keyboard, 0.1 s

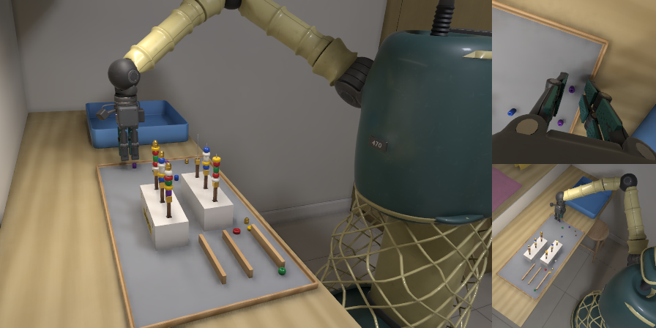R -326 439 1112, 0 100 0, -40 0 92, 32. Camera 499, 2 38 93, 100 -6 0

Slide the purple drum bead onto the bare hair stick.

> f3 x8
